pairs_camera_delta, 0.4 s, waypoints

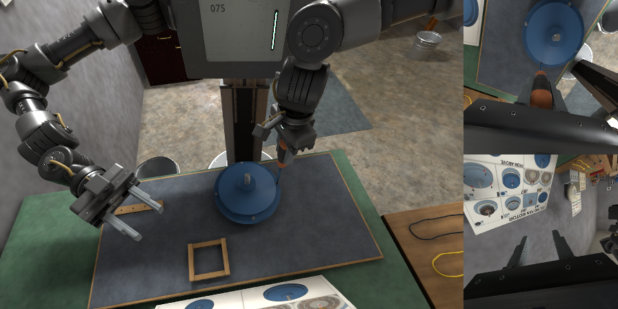R -154 118 411, 86 43 -28, 51 -71 48, 46. L 129 -3 560, 4 58 81, -36 -75 56, 29. Base. Camera 672, -4 -58 -81

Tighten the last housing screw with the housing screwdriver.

R: position x=+0 y=+1 z=+0 | L: position x=+1 y=+4 z=+3 rotation rx=+1.5 ry=+32.9 rz=+46.1 grip=-29 | base forward=+0 left=+0 turn_left=+0.0
